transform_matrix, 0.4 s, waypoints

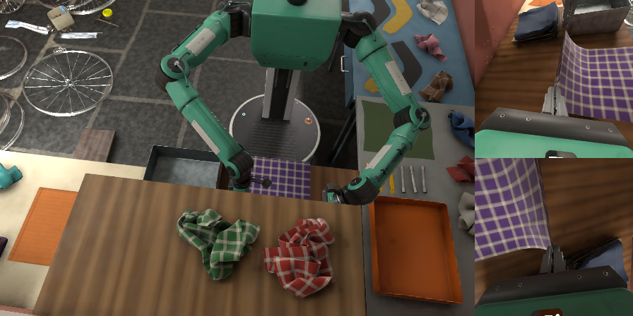R 749 -110 132, 29 11 -95, 96 -1 29, 2. L 755 125 138, 23 -70 -67, -95 -1 -32, 2. Base. Camera 1162 -67 1277, -46 -7 -88, -13 99 -1
right matrix: -0.019 0.956 0.292 0.749 0.994 -0.013 0.109 -0.110 0.108 0.293 -0.950 0.132; gripper: 0.002
left matrix: -0.218 -0.948 0.233 0.755 -0.712 -0.009 -0.703 0.125 0.668 -0.320 -0.672 0.138; gripper: 0.002
base: 0.000 0.000 0.000

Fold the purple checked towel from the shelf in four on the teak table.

right matrix: -0.022 0.948 0.317 0.694 0.995 -0.011 0.103 -0.111 0.102 0.318 -0.943 0.136; gripper: 0.000
left matrix: -0.334 -0.880 0.338 0.703 -0.702 -0.007 -0.712 0.128 0.629 -0.475 -0.615 0.141; gripper: 0.003
